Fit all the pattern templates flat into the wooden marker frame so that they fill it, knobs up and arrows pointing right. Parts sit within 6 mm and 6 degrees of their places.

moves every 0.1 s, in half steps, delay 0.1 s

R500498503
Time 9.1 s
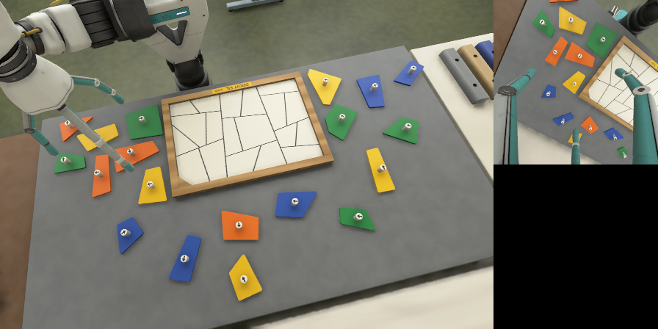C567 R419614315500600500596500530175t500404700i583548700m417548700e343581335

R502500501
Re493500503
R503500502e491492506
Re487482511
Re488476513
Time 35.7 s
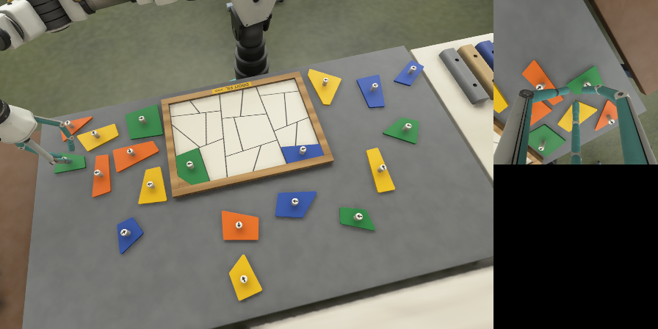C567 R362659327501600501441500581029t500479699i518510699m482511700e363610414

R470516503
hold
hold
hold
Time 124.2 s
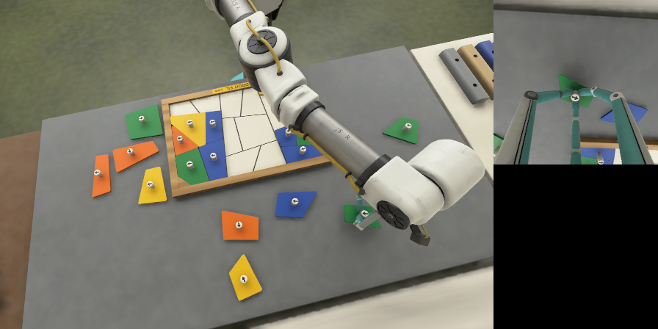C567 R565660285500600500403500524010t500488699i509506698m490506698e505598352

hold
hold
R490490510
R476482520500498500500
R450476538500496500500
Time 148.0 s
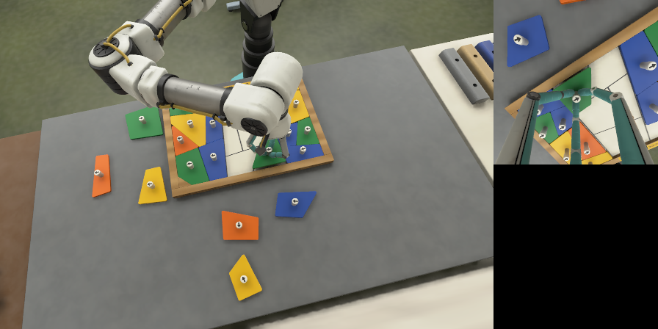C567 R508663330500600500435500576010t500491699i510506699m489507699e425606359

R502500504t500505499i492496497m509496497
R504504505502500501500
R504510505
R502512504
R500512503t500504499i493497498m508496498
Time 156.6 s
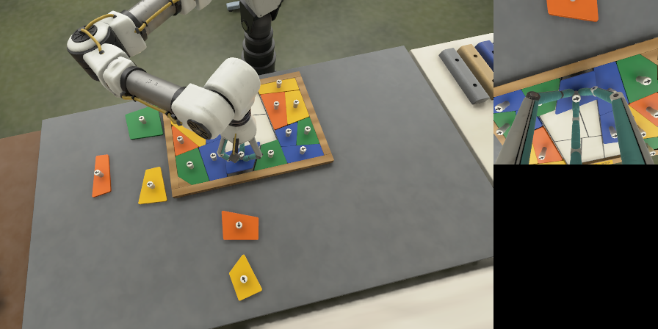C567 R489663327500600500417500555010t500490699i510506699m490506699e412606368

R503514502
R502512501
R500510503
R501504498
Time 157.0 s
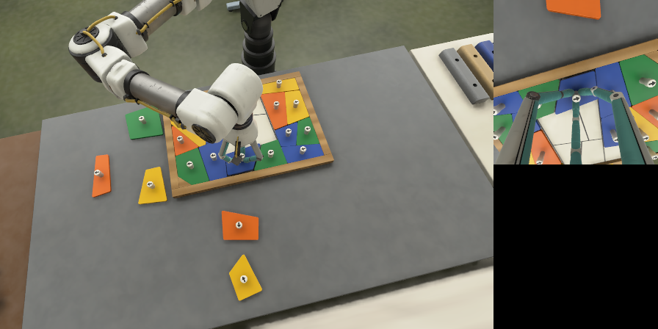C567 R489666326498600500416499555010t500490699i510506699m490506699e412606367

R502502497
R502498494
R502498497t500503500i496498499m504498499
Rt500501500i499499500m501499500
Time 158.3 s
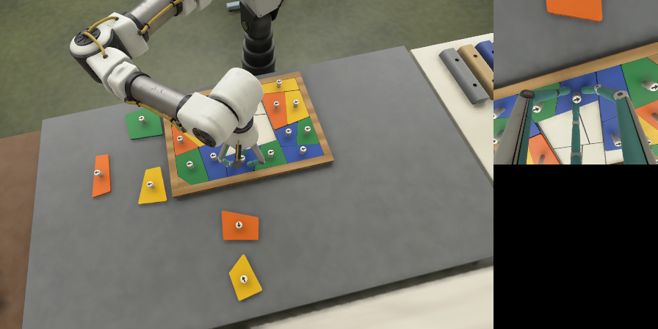C567 R489667325499600500416499555030t500479699i517510699m480512699e413607367

R500480503
R499460504500502500500i499499500
R493446507500504500500t500505499i494496498m506496498
R481444513500508500500t500502500i501500500m501499500
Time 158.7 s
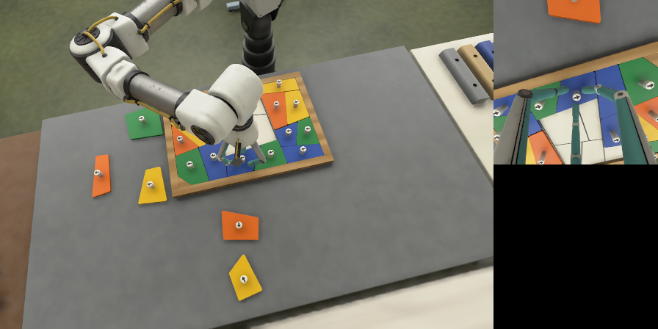C567 R489662325499600500417499555031t500477699i516509699m479512699e413606367

R452460525500520500500i500500499m501499500
R421478537500532500500t500504499i496498499m505497499
R388492552500544500500t500499500i501501500m500500501
R369496561500552500500t500504499i496498499m505498499
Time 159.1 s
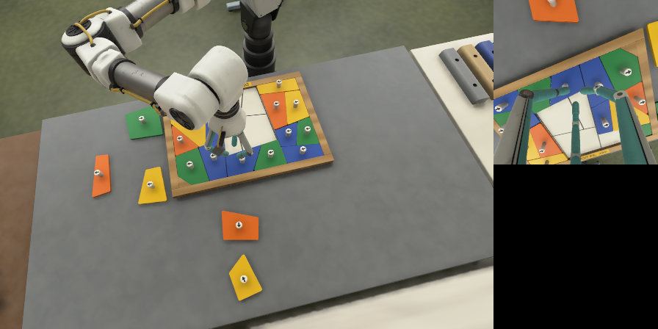C567 R478658330499600500426499568022t500481698i513508698m484509698e404605375

R360496567500556500500t500498501i505503501m498501501e400504620
R359496568500558500500
R359498568500558500500
R359498568500558500500
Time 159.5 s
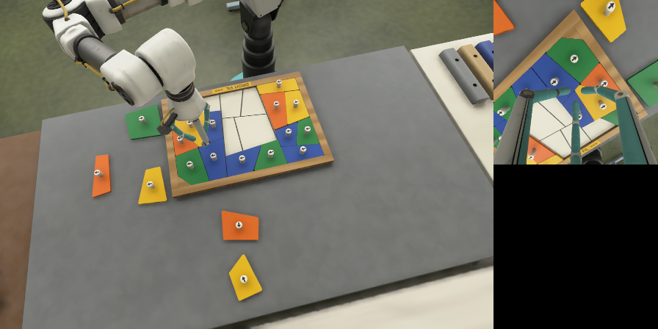C567 R454657341500600500453500588028t500480699i518510699m482510699e388606397

R357498567502558501500e437482652
R357498567502558501500e449466656
R359498565500558500500e462460658
R363500566500556500500e477452651
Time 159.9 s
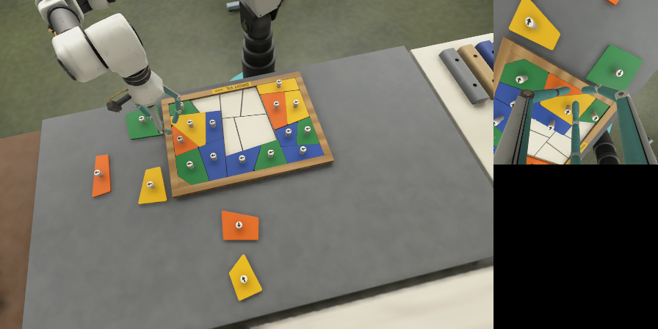C567 R429658352500600500486500599028t500480699i518510699m482510699e378602424

R382508558500550500500e488460629
R404516547500540500500
R439520530500526500500
R465518517
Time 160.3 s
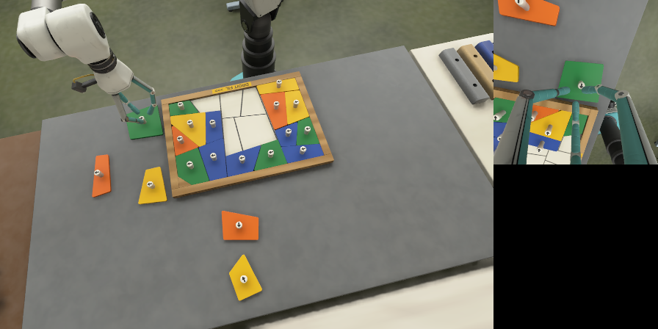C567 R412660361500600500511500599028t500480699i518510699m482510699e377597443

hold
hold
hold
hold
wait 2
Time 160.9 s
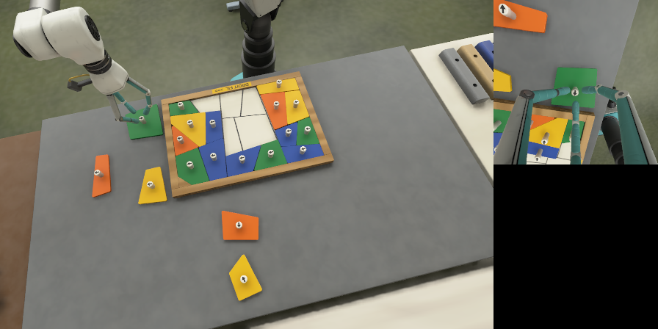C567 R410662361500600500513500599028t500480699i518510699m482510699e377597445

R502498501
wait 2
R503514500
R503530500
R503540500
R502534501t500502500i499499500m502499500
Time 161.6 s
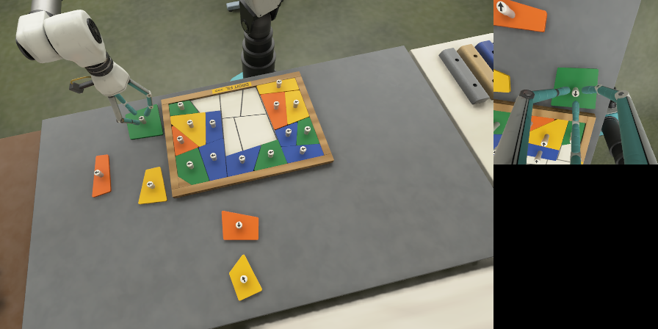C567 R410665361500600500513500599028t500480699i518510699m482510699e377597444

R502522501t500505500i494497500m507496500
Ri492495500m508495500
Rt500505500i497498500m504498500
Rt500504500i497498500m503499500
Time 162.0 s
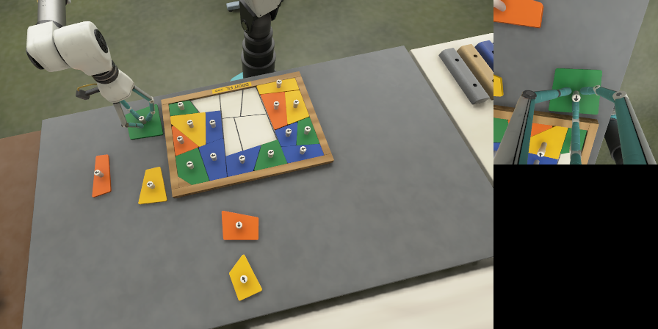C567 R410669361500600500513500599016t500484699i512507699m488506699e377597444

R500494503t500501500i499500500m501500500
R500488503t500503499i493497498m507496498e500508497
R502474501t500504498i492496497m508495497
R502462501t500505498m508495497
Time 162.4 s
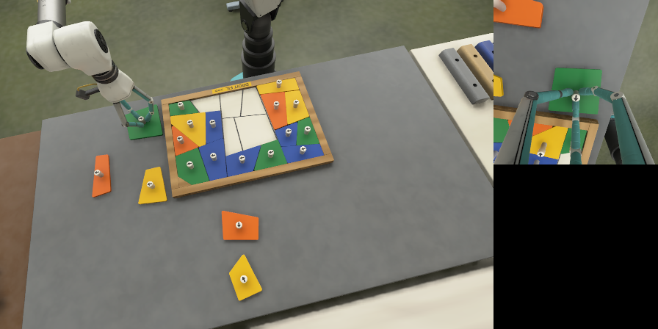C567 R410668361500600500513500599011t500487699i510506699m490505699e377598444

R502454501
R500456503
R500466503i494496498
R500476503
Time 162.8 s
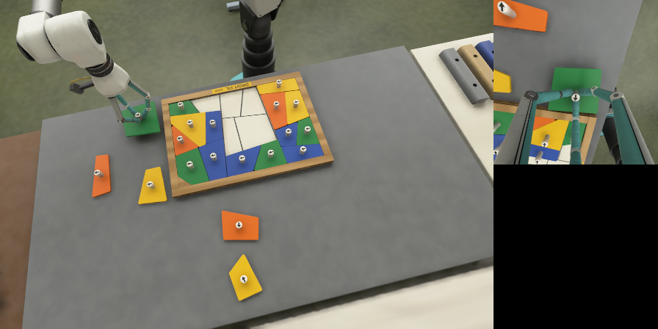C567 R410661361500600500513500599010t500488699i510506698m491505699e377596444

hold
hold
hold
hold
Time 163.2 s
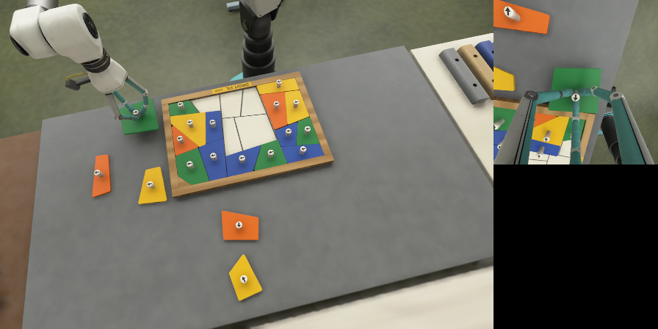C567 R410660361500600500513500599010t500488699i510505699m491505699e377596444

R509490501499494502500
R519482501499484502500
R541476498500462500500e498508472
R560476496500440500500e500512456
R579482493500420500500e500514446
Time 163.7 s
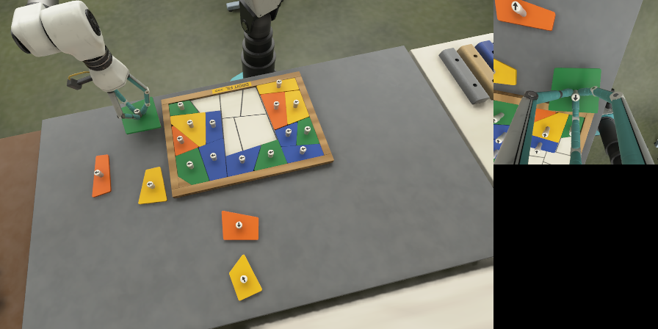C567 R414657361500600500500500600010t500488699i510505699m491505699e377597440

R592490493500410500500e503512435
R599494493500404500500e506512427
R599496493500402500500e510512421
R599496493500400500500e514510419
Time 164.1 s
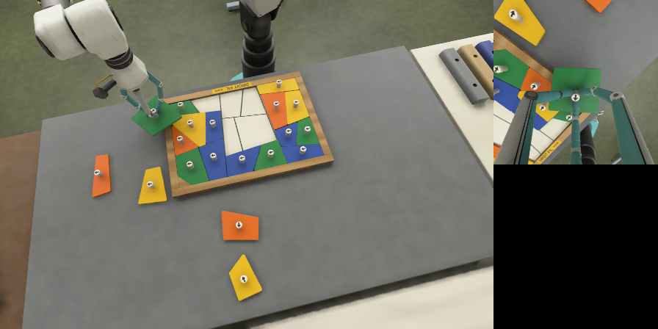C567 R429656359500600500450500586010t500488699i510505699m491505699e378598428

R599498493500400500500e517514416
R599498493501400498500e522514412
R598496494501402498500e526516410
R598496494501402498500
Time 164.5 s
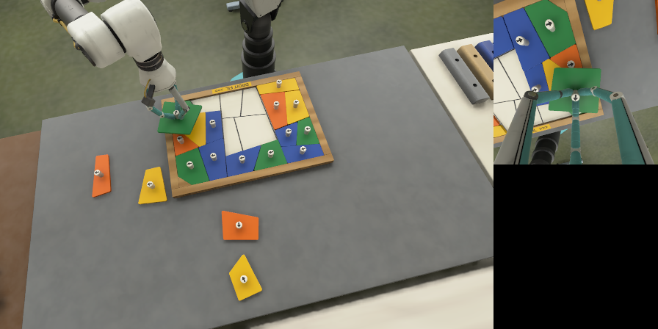C567 R446656357499600500410500544010t500488699i510505699m491505699e381601413

R598496494498402499500
R599498493498400499500
R598498494500400500500
R599498493500400500500
